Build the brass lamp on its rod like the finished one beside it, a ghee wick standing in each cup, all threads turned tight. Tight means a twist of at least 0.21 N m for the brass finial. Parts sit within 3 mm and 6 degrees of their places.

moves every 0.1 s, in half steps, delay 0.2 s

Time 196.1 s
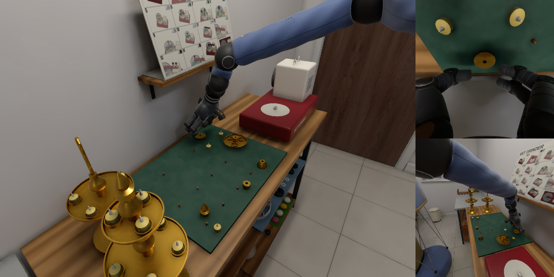C535 R488635466466591523435495424047t500464658i515534660m485535660e616513432

hold
hold
hold
R501494496
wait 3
R501510498
R503522499e488514499
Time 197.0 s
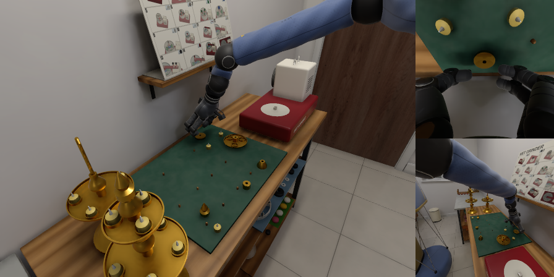C535 R488635466466591523435495424047t500464658i515534660m485535660e616513432

R503526499e488516499
R500524500e488518499
R499520497e484514499
R499514497e491514499
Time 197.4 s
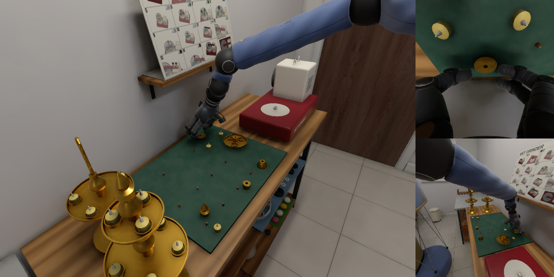C535 R488639466467591523435495424047t500464658i515534660m485535660e615514432

Re496514499
R501498498
hold
Ri500501501
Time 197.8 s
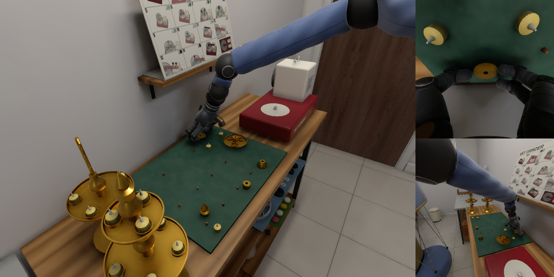C535 R488643466466591523435495424047t500464658i515534660m485535660e614516432

hold
R502498497
hold
R501500498
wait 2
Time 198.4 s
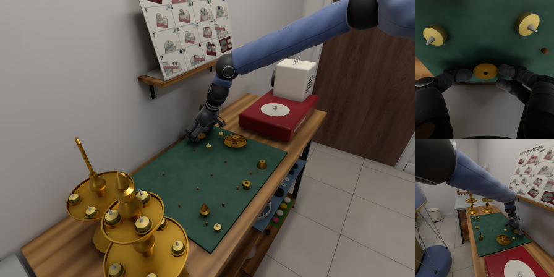C535 R488643466466591523435495424048t500464658i515534660m485535660e615516432

Rt500503501i500496501m500496500
Rt500511500i500488500m500488500
Rm500488500
Rt500501500i500501500m500501500
Rt500502498i500498498m500503499
Rt500503498i500497498
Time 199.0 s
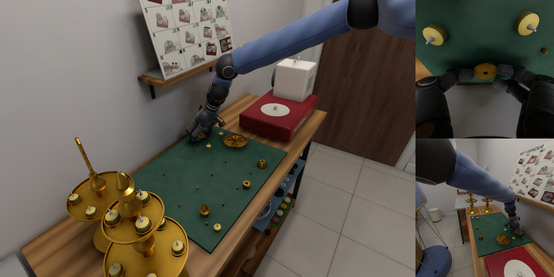C535 R488643466466591523435495424037t500469660i515532661m485524660e615516432

Ri500495499m500499499
hold
Rt500503499m500499500
R501494496
R499490497
R501488498
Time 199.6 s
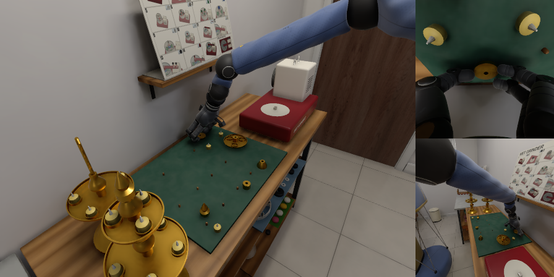C535 R488643466466591523435495424039t500469659i515533660m485528659e614517432

R501482498t500504499m500499500
R502464497
R500444493e503476499
R493426471t500504499i500496499m500499500
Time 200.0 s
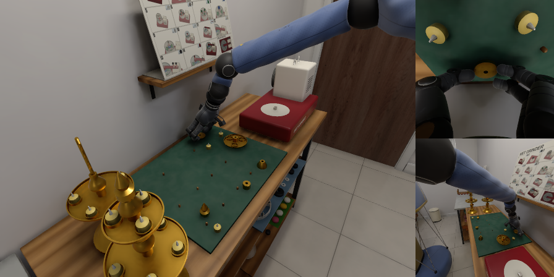C535 R488642466466591523435495424038t500470659i515532660m485527659e615516432

R484418446t500503499i500497500m500498500
R480426430t500500501i500498501m500498501
R486456449t500502501i500496501m500496501
Rt500502501i500496501m500496501
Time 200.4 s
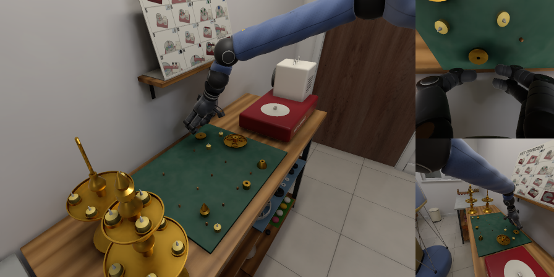C535 R487628460466591524435495424030t500474658i515527659m485526659e617509432

Rt500503500i500495500m500496500
Rt500499500i500499500m500499500
Rt500503499i500497499m500497499
Rt500498500i500502500m500503500
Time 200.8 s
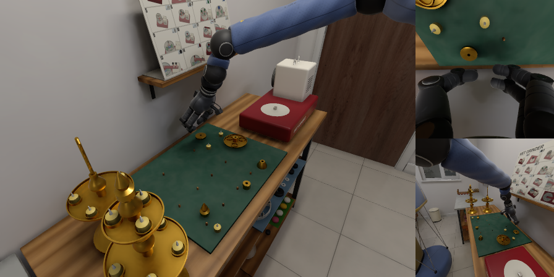C535 R485623455466591524435495424023t500476658i515523660m485522660e616507432

R503506507t500489500i500511500m500512500
R507520519t500487500i500513500m500514500
R512536532m500510500
R514544543t500496501
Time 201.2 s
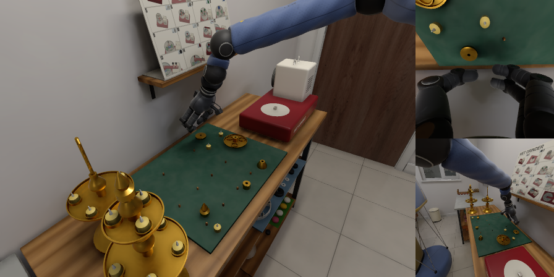C535 R485623455466591523435495424029t500474658i515525660m485524660e616507432

R513538538t500499501
R509524526
R505512513
R504504505
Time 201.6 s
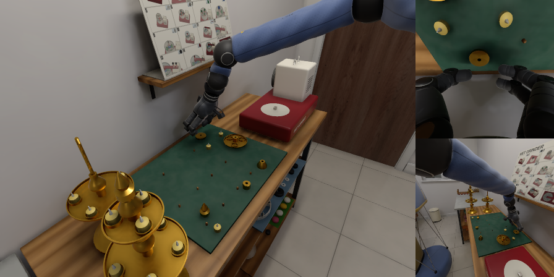C535 R487633464467591523435495424048t500464659i515535660m485534660e617512432

R502500501
hold
hold
hold
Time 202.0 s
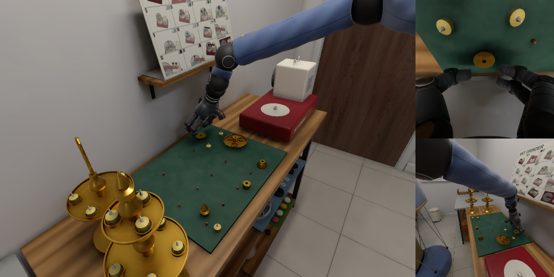C535 R488635466466591523435495424048t500464659i515535660m485534660e617514432

R502508501e491504499
R503520502
R504524501
R503524499
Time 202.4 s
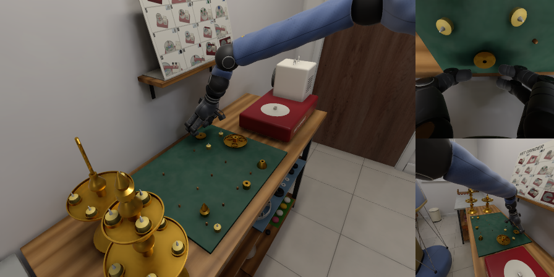C535 R488637467466591523435495424048t500464659i515535660m485534660e616514432

R501520498
R501514498
R499504497
Ri500499500
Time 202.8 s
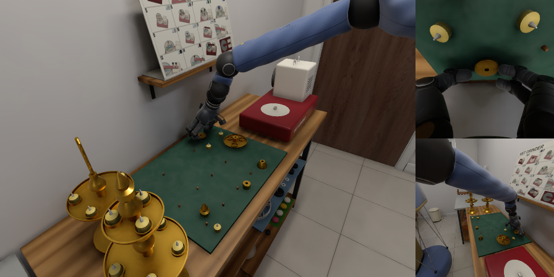C535 R489642467466591523435495424048t500464659i515535660m485534660e615517432

hold
hold
Rt500508499i500491500m500492500
Rt500511499i500488500m500488500
R501496498i500501500m500488500
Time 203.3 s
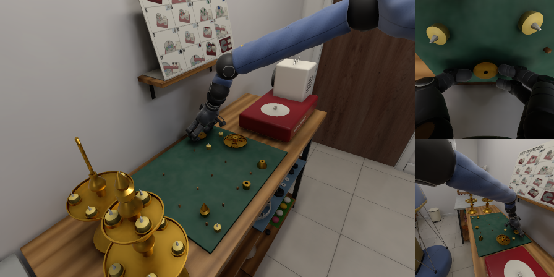C535 R489643467466591523435495424048t500464659i515535660m485534660e615517432

Rt500502499i500499499m500501500
Rt500503497i500495497m500503499
Rt500505497i500490497m500502498
Rt500506497m500498498
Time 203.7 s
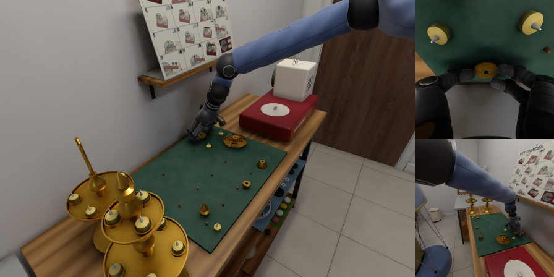C535 R489643467466591523435495424036t500470660i515534661m485524660e615517432

Rt500508497i500491498m500497499
hold
Ri500491498m500498500
hold
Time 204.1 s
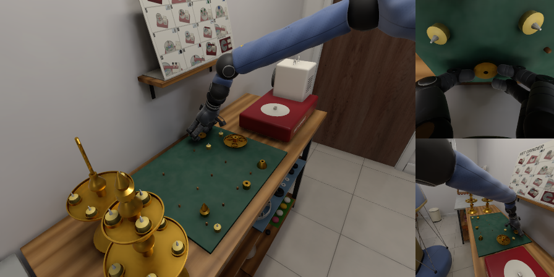C535 R489643467466591523435495424036t500470659i515532660m485525658e615517432

hold
R499494497
Rt500508497i500490498m500499500
R499490497
R502488497
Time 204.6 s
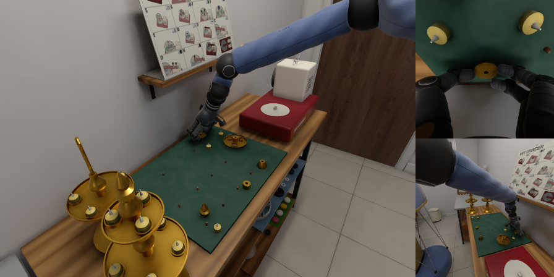C535 R489643467466591523435495424035t500470659i515532660m485523658e615517432

R502486497t500508496i500489496m500499500
R501486498
R501488498
hold
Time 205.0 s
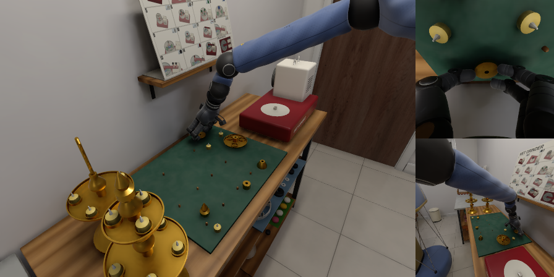C535 R489642467466591523435495424034t500471659i515533662m485522658e616517432

R499494497
hold
R501492498
R501480498
R501466496
